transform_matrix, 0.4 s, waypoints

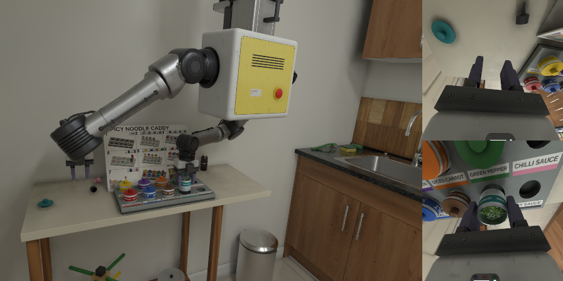R 214 97 75, 0 0 -100, -16 -99 -1, 51. L 388 477 110, 0 0 -100, -17 -99 0, 36. Base. Camera -695 699 537, 76 -61 -24, -61 -79 8
right matrix: 0.987 -0.164 0.003 0.214 -0.164 -0.987 0.005 0.097 0.003 -0.005 -1.000 0.075; gripper: 0.051
left matrix: 0.985 -0.171 -0.001 0.388 -0.171 -0.985 0.002 0.477 -0.002 -0.002 -1.000 0.110; gripper: 0.036
base: 0.000 0.000 0.000

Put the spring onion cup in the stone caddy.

right matrix: 0.986 -0.164 0.004 0.215 -0.164 -0.986 0.004 0.097 0.003 -0.005 -1.000 0.075; gripper: 0.048
left matrix: 0.985 -0.171 0.007 0.410 -0.171 -0.985 0.001 0.574 0.007 -0.003 -1.000 0.091
